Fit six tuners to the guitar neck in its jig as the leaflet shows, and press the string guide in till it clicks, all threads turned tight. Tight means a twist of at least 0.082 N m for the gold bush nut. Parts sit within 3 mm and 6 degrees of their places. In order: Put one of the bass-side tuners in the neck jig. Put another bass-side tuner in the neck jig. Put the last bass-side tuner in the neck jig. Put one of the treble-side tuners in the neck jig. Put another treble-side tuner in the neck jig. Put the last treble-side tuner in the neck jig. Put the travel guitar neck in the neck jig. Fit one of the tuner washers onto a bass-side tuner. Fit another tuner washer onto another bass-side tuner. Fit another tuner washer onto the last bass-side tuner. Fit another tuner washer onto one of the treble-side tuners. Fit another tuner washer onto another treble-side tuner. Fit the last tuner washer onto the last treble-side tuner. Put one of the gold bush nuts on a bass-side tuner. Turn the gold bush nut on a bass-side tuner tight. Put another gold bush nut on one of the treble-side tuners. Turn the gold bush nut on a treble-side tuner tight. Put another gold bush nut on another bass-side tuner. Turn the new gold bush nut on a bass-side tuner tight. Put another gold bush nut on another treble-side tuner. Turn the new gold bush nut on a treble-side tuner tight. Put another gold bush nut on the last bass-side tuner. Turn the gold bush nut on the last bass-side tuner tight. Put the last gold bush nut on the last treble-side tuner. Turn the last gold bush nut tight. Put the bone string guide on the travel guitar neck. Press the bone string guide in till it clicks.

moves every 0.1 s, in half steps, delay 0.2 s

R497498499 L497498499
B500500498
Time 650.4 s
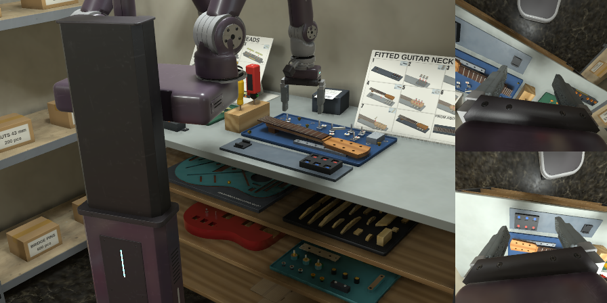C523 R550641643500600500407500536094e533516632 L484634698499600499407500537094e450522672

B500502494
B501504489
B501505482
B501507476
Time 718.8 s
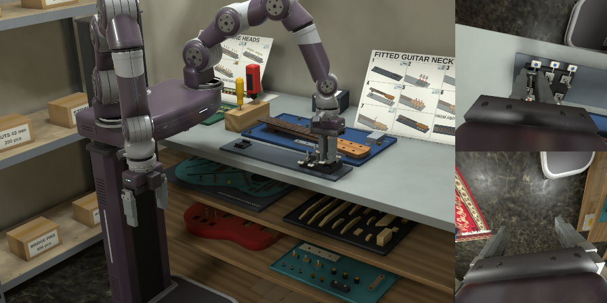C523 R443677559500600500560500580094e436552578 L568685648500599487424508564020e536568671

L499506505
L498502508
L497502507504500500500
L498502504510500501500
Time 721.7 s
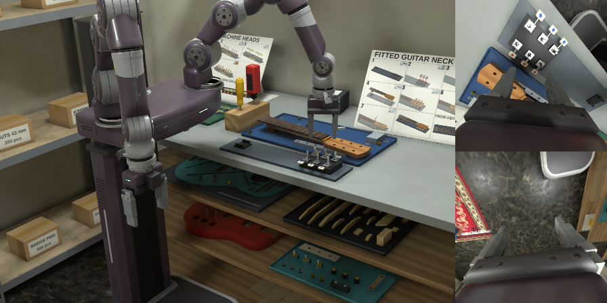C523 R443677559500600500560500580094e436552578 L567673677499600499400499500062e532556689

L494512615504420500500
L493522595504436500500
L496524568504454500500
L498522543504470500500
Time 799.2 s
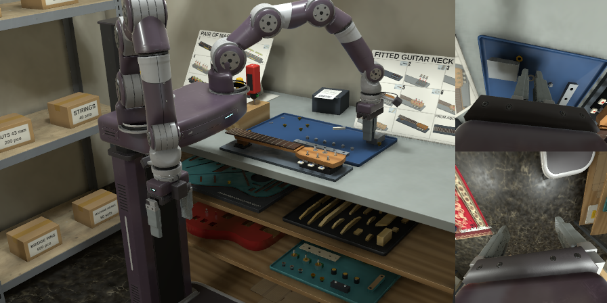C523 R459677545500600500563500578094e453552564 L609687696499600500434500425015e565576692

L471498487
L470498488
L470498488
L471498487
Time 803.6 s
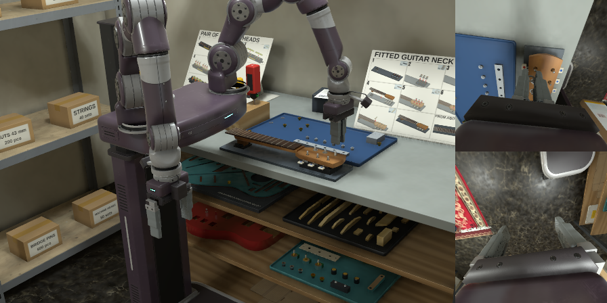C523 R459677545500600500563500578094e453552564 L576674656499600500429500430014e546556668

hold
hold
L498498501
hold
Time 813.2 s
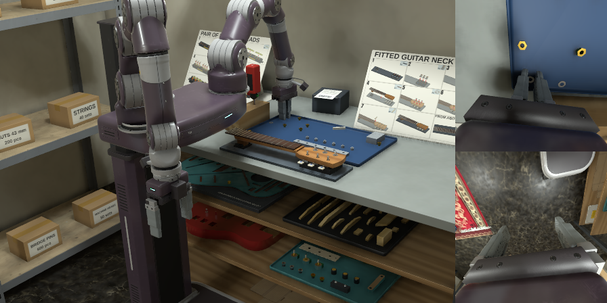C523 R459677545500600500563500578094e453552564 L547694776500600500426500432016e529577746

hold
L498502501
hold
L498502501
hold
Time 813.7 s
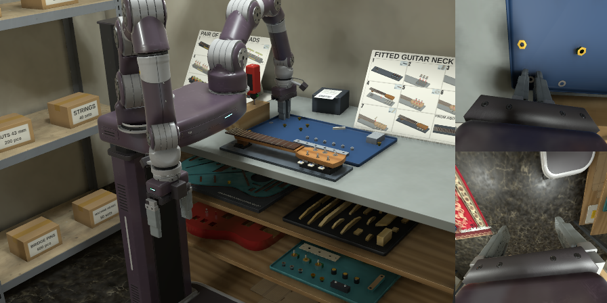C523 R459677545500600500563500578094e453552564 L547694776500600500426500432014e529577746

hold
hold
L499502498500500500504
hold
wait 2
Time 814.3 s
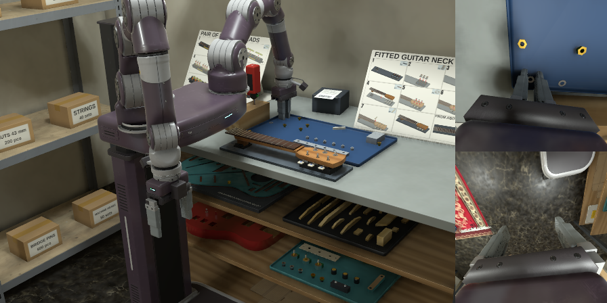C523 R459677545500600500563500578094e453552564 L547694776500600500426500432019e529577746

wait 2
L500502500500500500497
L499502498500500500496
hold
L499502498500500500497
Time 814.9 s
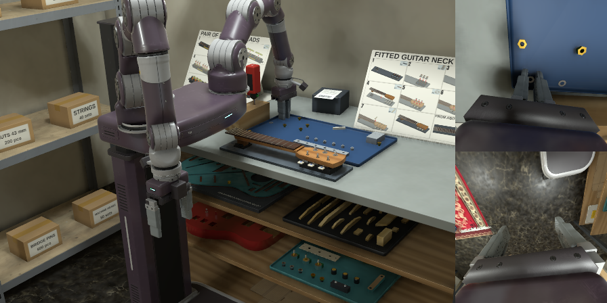C523 R459677545500600500563500578094e453552564 L547694776500600500426500433015e529577746

hold
hold
L501502497500500500496
L501502497500500500509
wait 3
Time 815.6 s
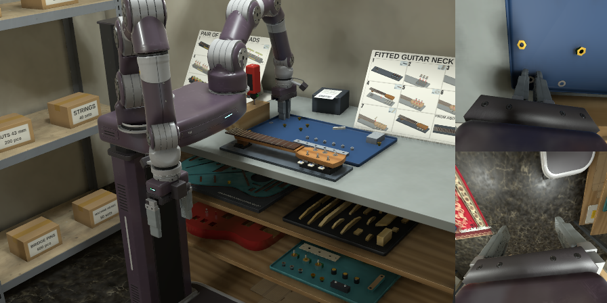C523 R459677545500600500563500578094e453552564 L547694776500600500426500433014e529577746

hold
L500502500500500500510
L500502500500500500504
hold
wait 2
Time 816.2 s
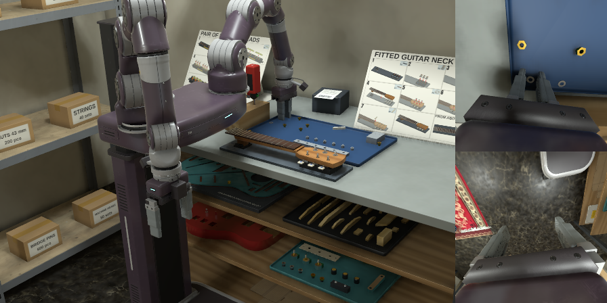C523 R459677545500600500563500578094e453552564 L547694776500600500426500433018e529577746

hold
hold
L500502500500500500496
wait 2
L498504501
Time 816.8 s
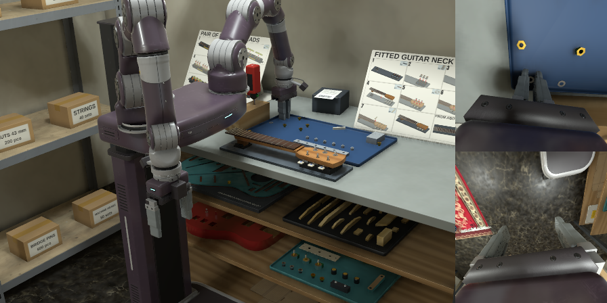C523 R459677545500600500563500578094e453552564 L547694776500600500426500433014e529577746

hold
L498508501
L498512501498500501500
L497514499
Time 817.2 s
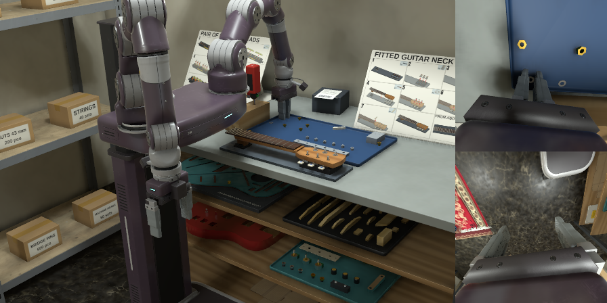C523 R459677545500600500563500578094e453552564 L547694776500600500426500433015e529577746

L499514498501500502500
hold
L499512498503500501500
L498512497502500499500
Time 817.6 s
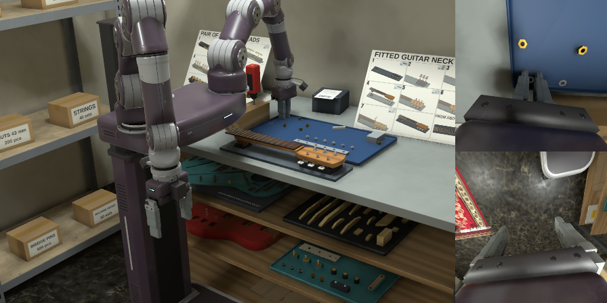C523 R459677545500600500563500578094e453552564 L547694777500600500426500433015e529577746

L498512497499500498500
L499508498
L498504501499500503500
L500500500
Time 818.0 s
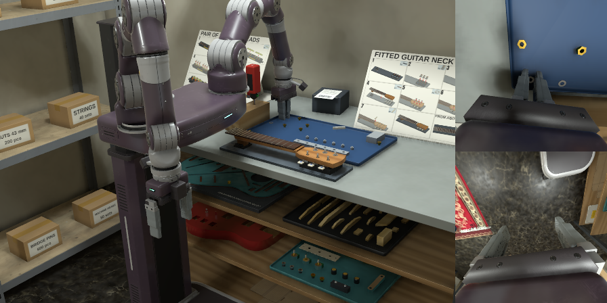C523 R459677545500600500563500578094e453552564 L547694776501600499426500433015e529577746

L500496500
L499490498
L499482498
L499480498
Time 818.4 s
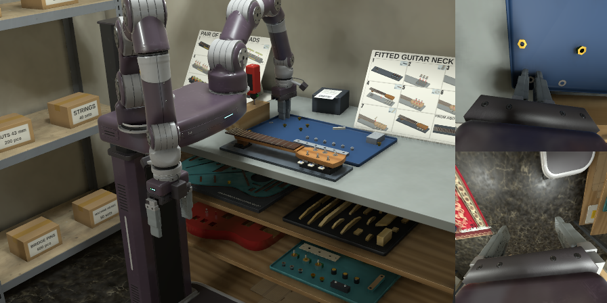C523 R459677545500600500563500578094e453552564 L547694776500600499426499433015e529576746

L499482498
L500488500
L500494500
hold
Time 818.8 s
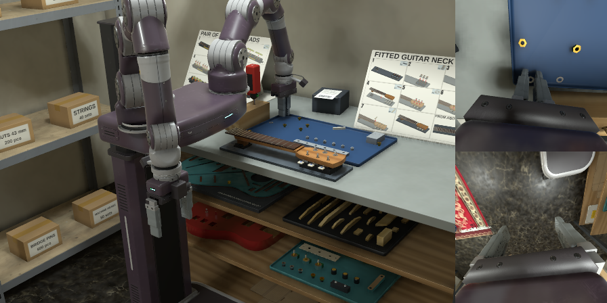C523 R459677545500600500563500578094e453552564 L547690776500600499426499433015e528574745

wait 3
L499498498
hold
hold
L502498487
L506498478
L507498473
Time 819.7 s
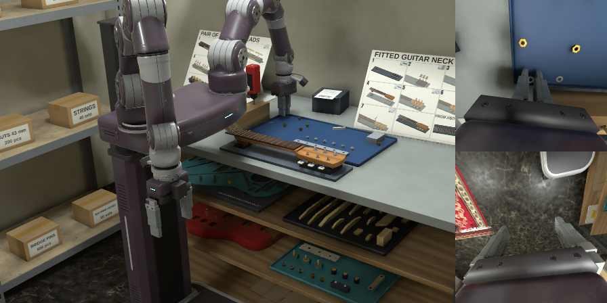C523 R459677545500600500563500578094e453552564 L547690775500600499426499433015e529573744

L508500470
L508498470
L507498468
L509498469
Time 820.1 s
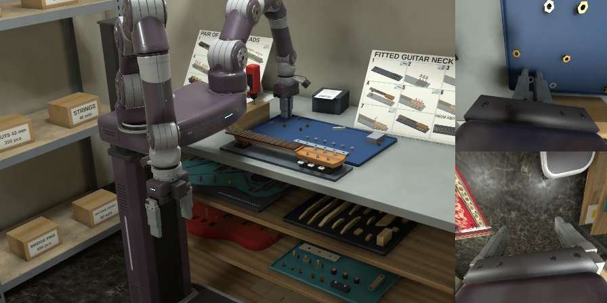C523 R459677545500600500563500578094e453552564 L549690769500600500426499433015e531571741

L509500469
L508500470
L508498470
L509498469
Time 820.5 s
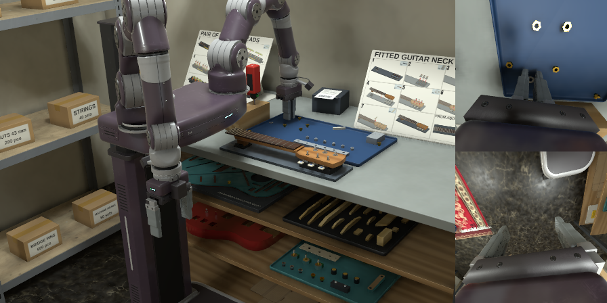C523 R459677545500600500563500578094e453552564 L551690763500600500426499433015e533570738

L509500469
L508498470
L508498470
L509500469
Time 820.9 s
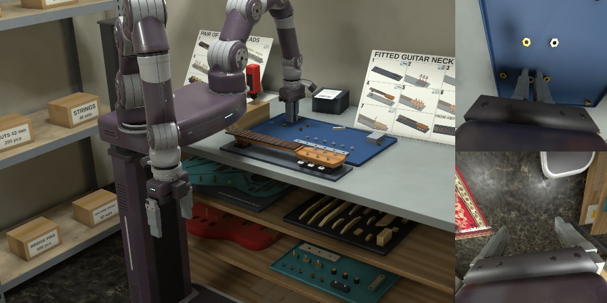C523 R459677545500600500563500578094e453552564 L553690756499600500426499433015e535569735

L509500469
L508498470
L508498470
L508498470499500498500
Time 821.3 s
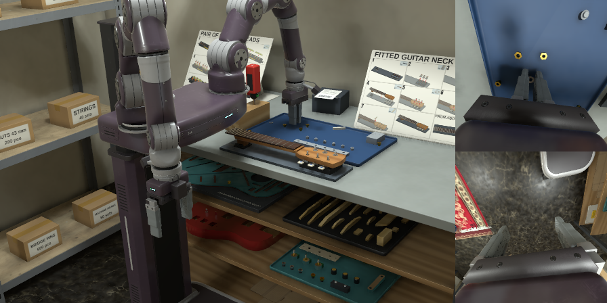C523 R459677545500600500563500578094e453552564 L555690750499600500426499433015e538568731

L508498470
L509498469
L509500469
L508500470
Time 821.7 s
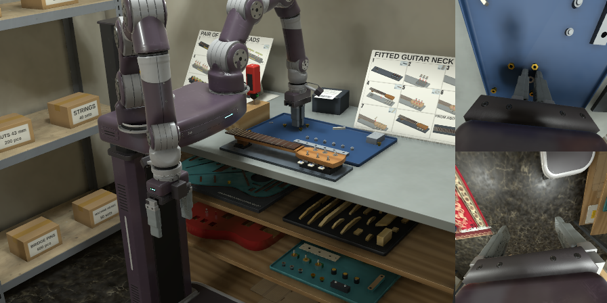C523 R459677545500600500563500578094e453552564 L557690743500600500426500433015e540567728

L508498470
L508498470
Re498500501 L508500470e517496485
L508500470
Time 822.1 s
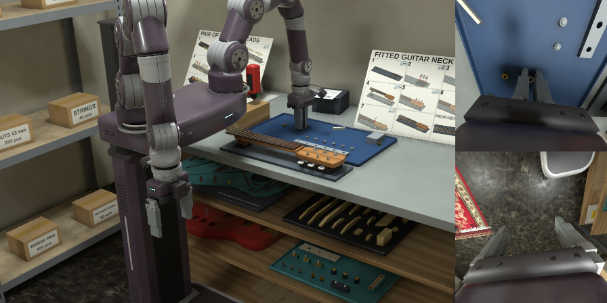C523 R459677545500600500563500578094e453552564 L559690737500600500426500433015e542566724

L509498469
L509498469
L508498470
L508498470
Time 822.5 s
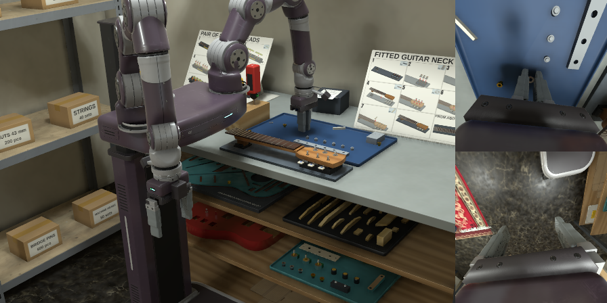C523 R459677545500600500563500578094e453552564 L561690730500600500426500433015e545565720

L508498470
L509500472
L509500472
L507498473
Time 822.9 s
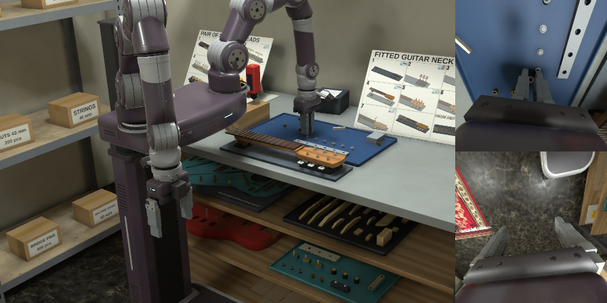C523 R459677545500600500563500578094e453552564 L563690724500600500426500433015e548565716

L506498478
L502498487
hold
hold
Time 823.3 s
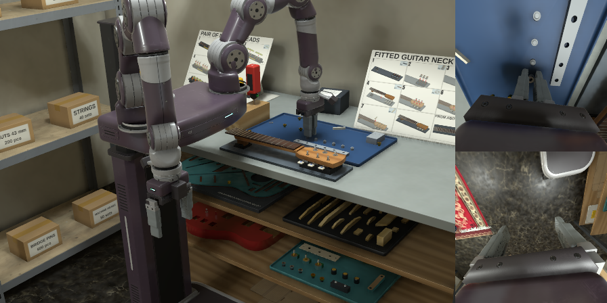C523 R459677545500600500563500578094e453552564 L564690719500600500426500433015e549565712

hold
hold
L496500500
L494500501
L495500503
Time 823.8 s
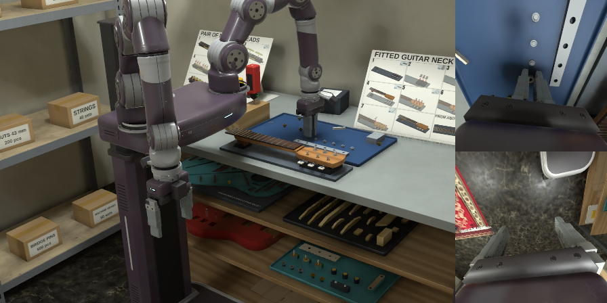C523 R459677545500600500563500578094e453552564 L564690719500600500426500433015e549565712

L497500502
L498502501
L498504501
L500506500
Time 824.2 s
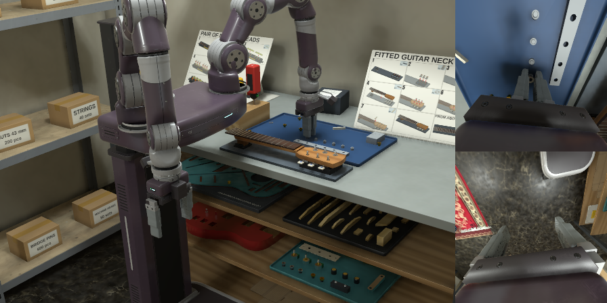C523 R459677545500600500563500578094e453552564 L564691719500600500426500433015e549565713

L499506498
L497506499
L498506501
hold
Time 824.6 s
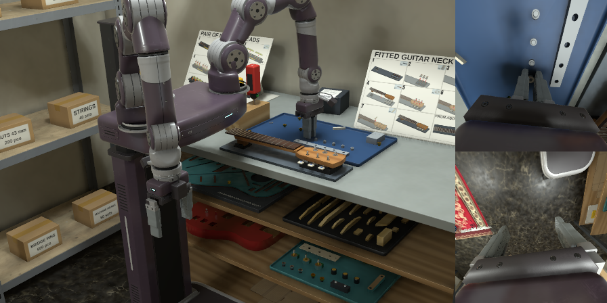C523 R459677545500600500563500578094e453552564 L564692719500600500426500433015e550567713

L498500501500500500495
hold
L499494498
L500476493
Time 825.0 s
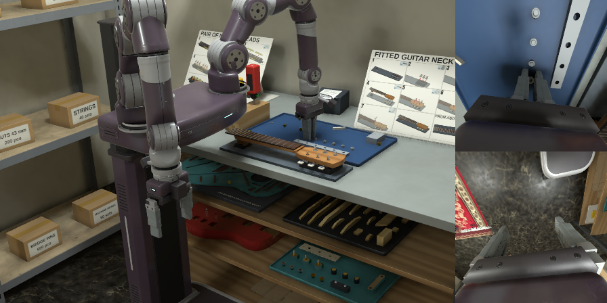C523 R459677545500600500563500578094e453552564 L563693719500600500426500433014e550567713

L500454481
L502440452
L503434424500502500500
L507438405498504501500
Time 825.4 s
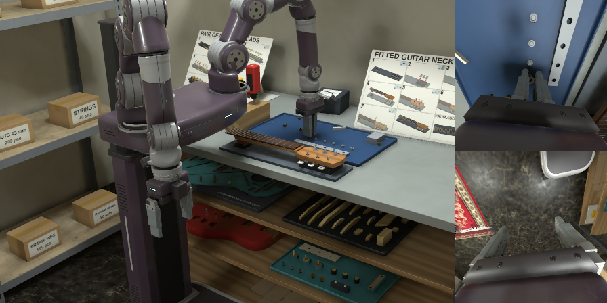C523 R459677545500600500563500578094e453552564 L564686716500600500426500433014e547560708

L509448397498504501500
L509464390
L510478384497504499500
L509490383
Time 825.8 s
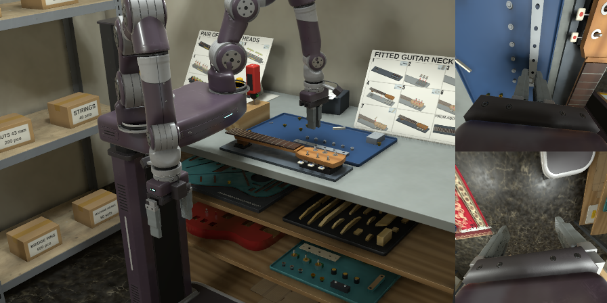C523 R459677545500600500563500578094e453552564 L565674696500600501425501434014e543550690

L508496381497504502500
L510498380497504502500
L509498383496504500500
L508498393
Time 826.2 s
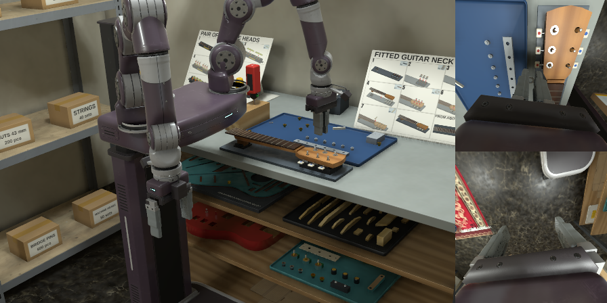C523 R459677545500600500563500578094e453552565 L568672671499600502423501437014e542551674

L507500410497502499500
L504506437497502499500
L503514461
L500522481
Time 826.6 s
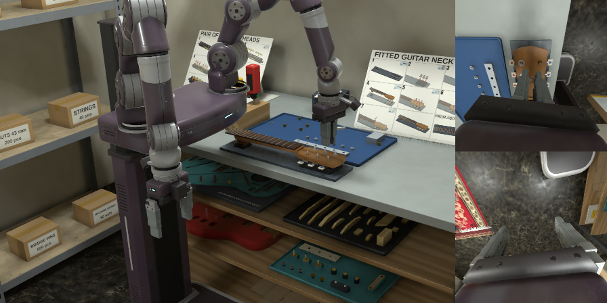C523 R459677545500600500563500578094e453552564 L569673650500600501421501438014e542553663

L500524493
L499516498
L498504501
hold
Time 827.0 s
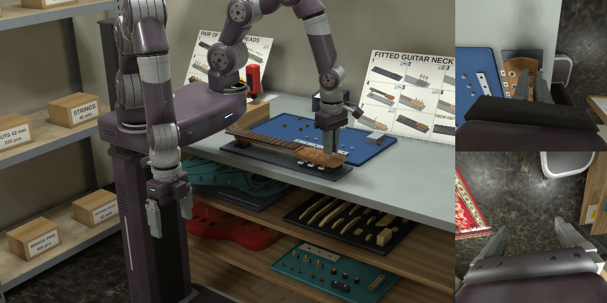C523 R459677545500600500563500578094e453552565 L570677646499600500421500438014e544557660

hold
hold
hold
L501498502
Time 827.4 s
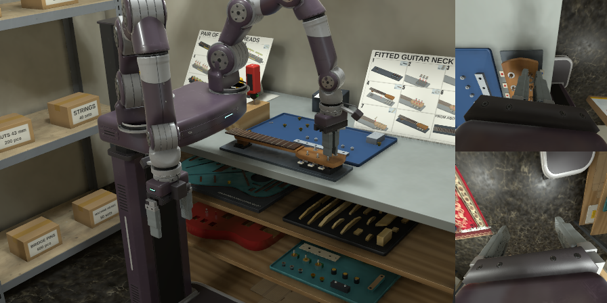C523 R459677545500600500563500578094e453552564 L569678646500600500421500438014e544557660

L502498503
hold
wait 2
Re496504509 L496508500e497510499
L496516500
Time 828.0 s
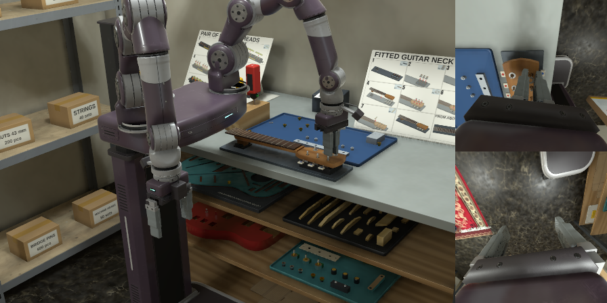C523 R459677545500600500563500578094e453552564 L570677646500600500421500438014e544557660

L497516502
L498514501
L500514500
L501512502
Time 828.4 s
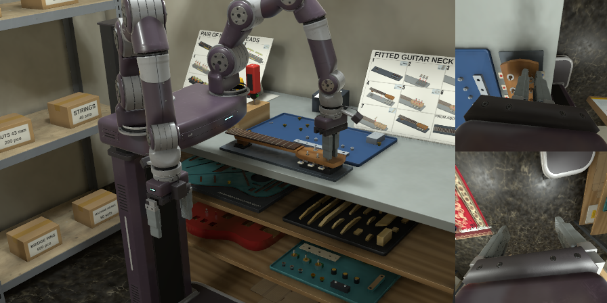C523 R459677545500600500563500578094e452553566 L569681646500600500421500438014e545560660

hold
hold
hold
hold
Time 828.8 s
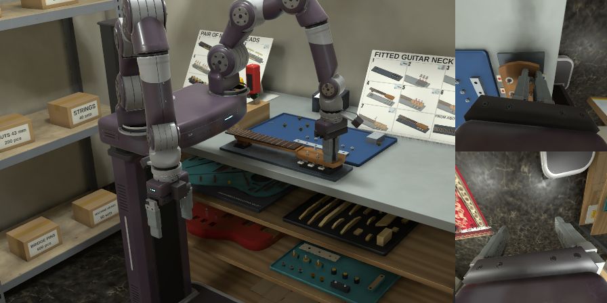C523 R459677545500600500563500578094e452553566 L570683646500600500421500438014e546561659

L498500501
L497500502
hold
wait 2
L498498501500500500510
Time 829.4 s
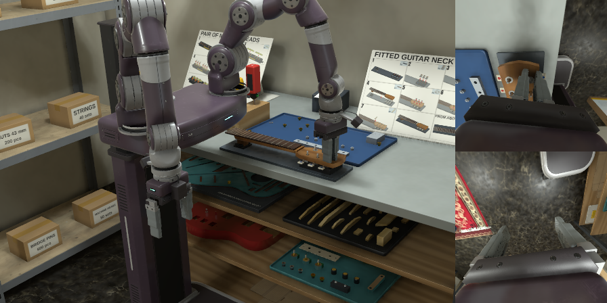C523 R459677545500600500563500578094e452553566 L569683646500600500421500438014e546561659

L498498501500500500507
hold
hold
L500490500
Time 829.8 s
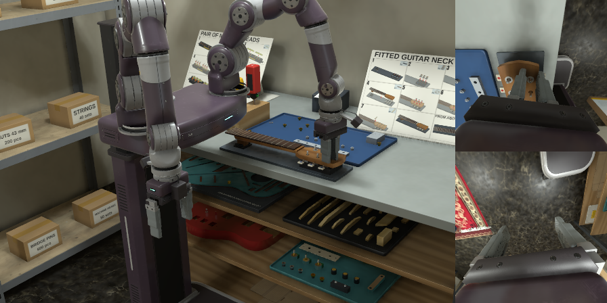C523 R459677545500600500563500578094e452553566 L569683646500600500421500438021e546561659

L498472501
L499462503
L499466503
L498478501
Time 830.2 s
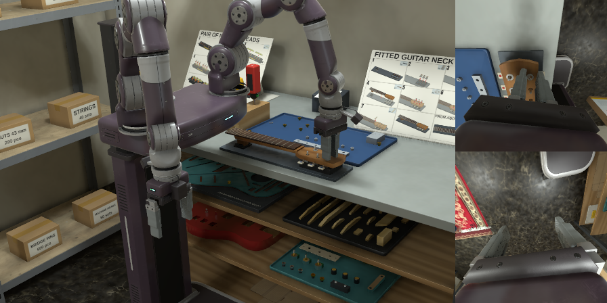C523 R459677545500600500563500578094e452553566 L569678646500600500421500438021e543557661

L500490500
hold
hold
hold
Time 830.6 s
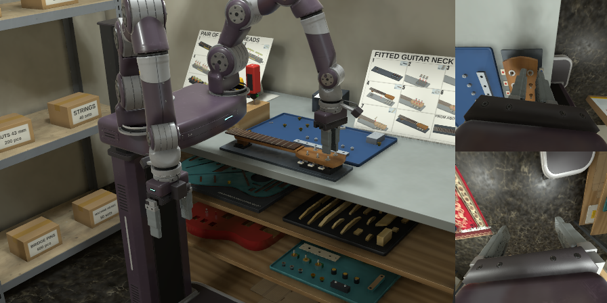C523 R459677545500600500563500578094e452553566 L569675646500600500421500438021e542556661

L496498533500500500497
L495498566500498500497
L495500596499496498500
L491500615502496499500
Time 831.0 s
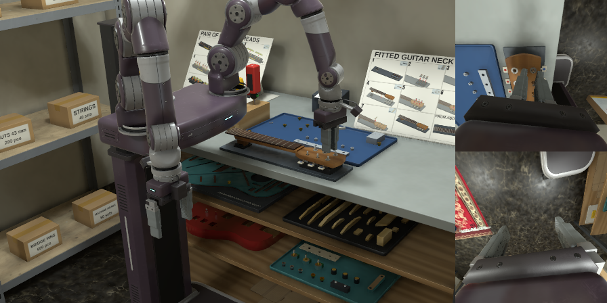C523 R459677545500600500563500578094e452553566 L569675653500600500422500438018e542555665

L486498625502494499500
L481498625502494499500
L474500625503494501500
L470500625503494501500
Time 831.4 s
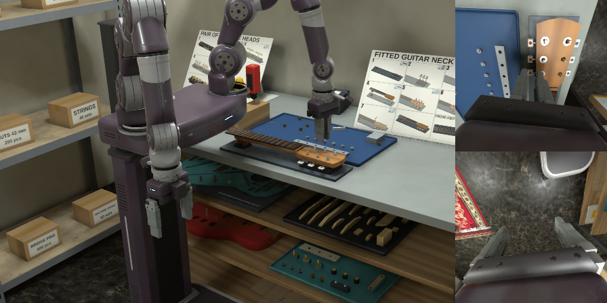C523 R459677545500600500563500578094e452553566 L567675678500600499424500435018e543552681

L464498624
L457498623503496501500
L453498621503494501500
L451498620503494501500
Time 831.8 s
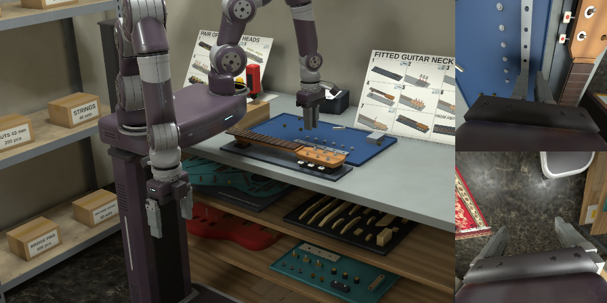C523 R459677545500600500563500578094e452553566 L559675704500600499426499432018e539551699

L446500621503494501500
L446500621503494501500
L445498619504494502500
L445500619504494502500
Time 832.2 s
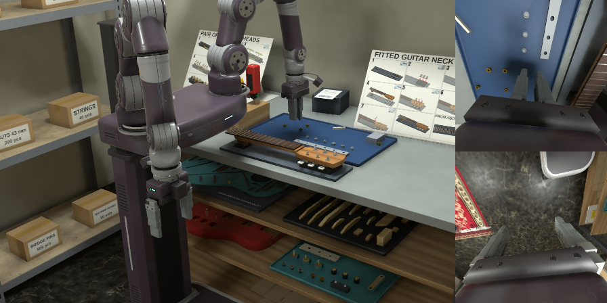C523 R459677545500600500563500578094e452553566 L549675729501600498430499429018e531552716

L447510615504496502500
L451520609504496502500
L457532593504496502500
L465538574503496501500
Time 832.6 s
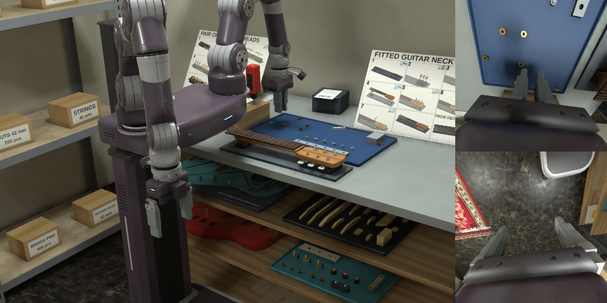C523 R459677545500600500563500578094e452553566 L539678753501600499432499426018e523556731

L475534552
L484524533503498501500
L493512516
L497504507
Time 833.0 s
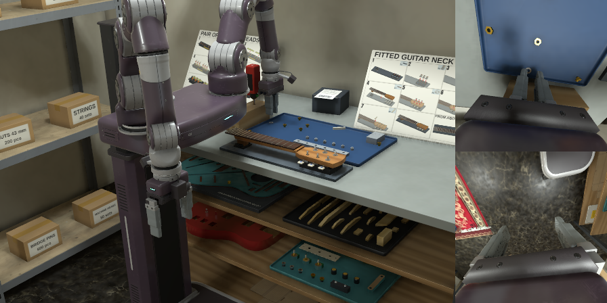C523 R459677545500600500563500578094e452553566 L534685765500600499434499425018e521564740

L498500501
hold
hold
hold
hold
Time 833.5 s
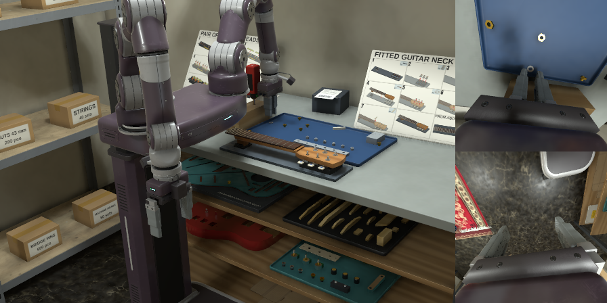C523 R459677545500600500563500578094e452553566 L533686766500600500434500425018e521564740

L501498497
hold
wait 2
L505518497500496500500
L510534494500492500500
